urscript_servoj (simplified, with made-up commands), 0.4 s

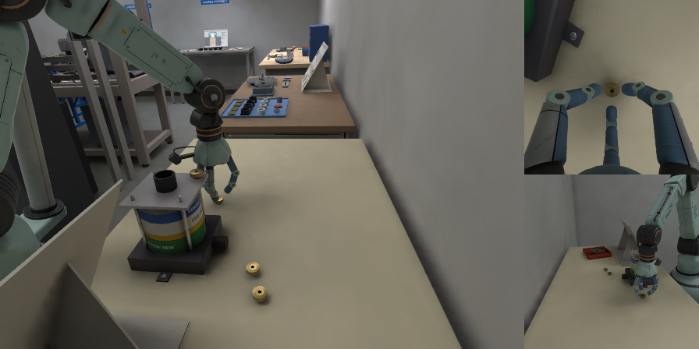R joints -32 12 112 -8 47 -50, 350 224 38, 0 0 -100, 6 100 0, 36, tips 0 -26 146, 23 13 147, -23 13 146. Torso joints 168. Base. Camera 500 -430 431, -4 88 -47, 100 2 -5
servoj([-0.5577, 0.2072, 1.9545, -0.1348, 0.8234, -0.8729])
rq_move(190)
set_thumb([0.000, -0.026, 0.146])
set_index([0.023, 0.013, 0.147])
set_middle([-0.023, 0.013, 0.146])
set_torso([0.168])
set_base([0.000, 0.000, 0.0000])

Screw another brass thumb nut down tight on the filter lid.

servoj([-0.5532, 0.2415, 1.9735, -0.1412, 0.7708, -0.8659])
rq_move(205)
set_thumb([0.000, -0.022, 0.146])
set_index([0.018, 0.011, 0.147])
set_middle([-0.019, 0.011, 0.146])
set_base([0.000, 0.000, 0.0001])
